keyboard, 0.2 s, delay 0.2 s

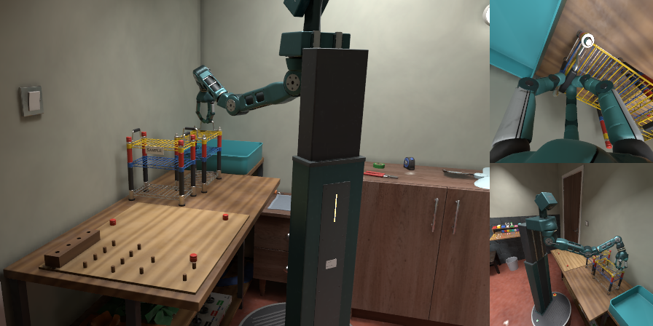R -183 306 2060, -1 100 5, -24 5 -97, 8, tips 0 -20 153, 7 4 151, -8 4 151. Base. Camera 603, 0 24 97, 100 -2 0

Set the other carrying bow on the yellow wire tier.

> r15 z3 thumb 0 -2 0 index 2 2 0 middle -2 2 0
